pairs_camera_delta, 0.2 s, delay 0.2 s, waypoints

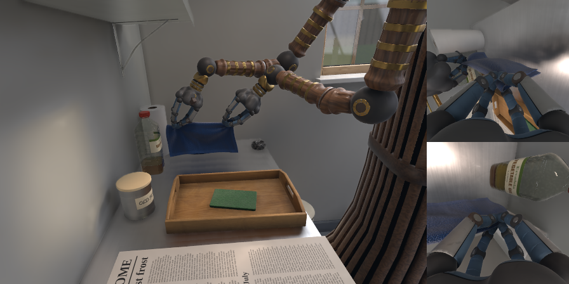R -167 -82 1085, -49 83 25, -72 -55 43, 2, tips 0 -10 178, 10 -1 181, -1 11 179, -16 4 178. L 63 -94 1085, -68 65 35, 59 19 79, 4, tips 0 10 180, 8 0 182, -2 -14 181, -14 -5 179. Camera 504, -6 -92 -38

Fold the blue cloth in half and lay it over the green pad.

R: position x=+2 y=+1 z=-4 grip=-2 thumb thumb_x=+0 thumb_y=+27 thumb_z=-18 index index_x=-40 index_y=+1 index_z=-33 middle middle_x=+2 middle_y=-40 middle_z=-31 ring ring_x=+37 ring_y=-3 ring_z=-27 | L: position x=+2 y=+1 z=-4 rotation rx=-0.4 ry=-0.7 rz=-0.5 grip=-4 thumb thumb_x=+0 thumb_y=-29 thumb_z=-21 index index_x=-45 index_y=+0 index_z=-36 middle middle_x=+2 middle_y=+42 middle_z=-33 ring ring_x=+39 ring_y=+5 ring_z=-30
